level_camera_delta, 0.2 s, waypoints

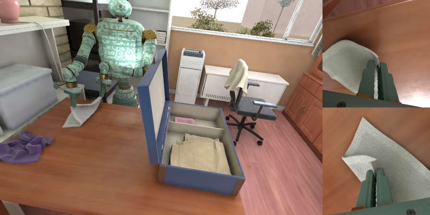R -511 600 932, -1 98 -18, -83 10 55, 4. L -387 610 1112, -13 94 -31, 83 -7 -55, 7. Base. Camera 709, 5 52 85, 100 -9 0

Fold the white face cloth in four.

R500499501500500500498 L500499501500500500501
